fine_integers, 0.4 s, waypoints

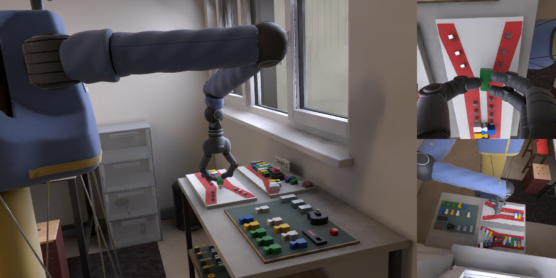R 615 -31 69, 0 0 -100, -97 24 0, 16, tips 0 -22 159, 15 17 160, -15 16 160. Camera 59 -1309 537, 37 90 -21, 92 -39 -7
61527,-3128,6889,19364,-24687,-34,1565,0,-2177,15892,1517,1705,16044,-1517,1573,16031

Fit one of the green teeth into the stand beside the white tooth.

62849,5053,6889,10044,-29788,-58,98,0,-1591,15582,1517,1203,15823,-1517,1176,15819
